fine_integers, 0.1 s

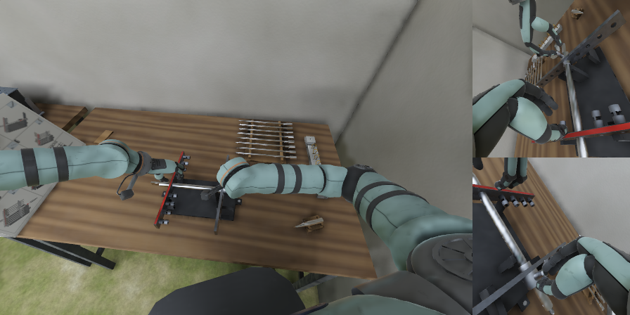R 416 -84 125, 0 0 -100, 100 -6 0, 15, tips 12 25 104, 17 50 104, 4 55 105. L 476 83 138, 22 0 -98, -14 99 -3, 26, tips 12 -20 104, 18 -59 105, 3 -59 105. Base. Camera 90 -22 649, 62 -17 -76, -25 -97 1
41644,-8372,12502,22878,21454,2,1532,1243,2453,10418,1729,5017,10431,370,5472,10542,47648,8323,13784,-2177,29170,-280,2582,1229,-2049,10427,1776,-5895,10513,328,-5887,10518,0,0,0

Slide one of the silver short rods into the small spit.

42204,-8129,12093,24697,19443,33,3281,1283,2417,10459,2215,8566,10479,341,5405,10535,47833,8402,13655,-2188,29203,-305,2606,1239,-2123,10429,1777,-5891,10515,327,-5872,10512,15,-2,0
